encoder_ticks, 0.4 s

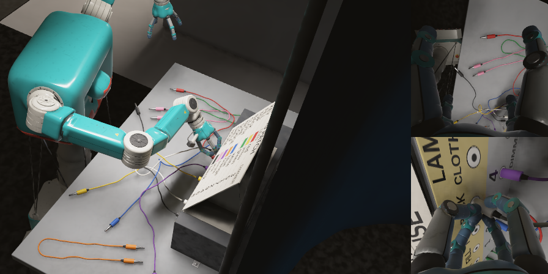R joints 82 26 -77 85 43 -85 -42, 595 -72 127, 65 -16 -74, -33 82 -47, 7, tips 0 -6 119, 18 0 124, 0 14 122, -4 0 117. L joints 157 107 -130 137 113 -88 -82, 286 353 298, 16 0 -99, 69 71 12, 126, tips 0 73 123, 73 0 123, 0 -73 123, -72 0 123. Torso joints 465. Base. Camera 590 -1265 1513, -2 67 -74, 98 18 13
2984,2343,1176,3012,2533,1083,1571,7,0,-6,119,18,0,124,0,14,122,-4,0,117,3837,3267,567,3611,3336,1044,1114,126,0,73,123,73,0,123,0,-73,123,-72,0,123,465,0,0,2048

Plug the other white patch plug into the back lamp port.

2983,2341,1175,2996,2524,1092,1568,0,0,1,114,-9,0,107,0,-9,107,7,0,109,3834,3262,565,3607,3336,1049,1112,126,0,73,123,73,0,123,0,-73,123,-73,0,123,465,0,0,2048
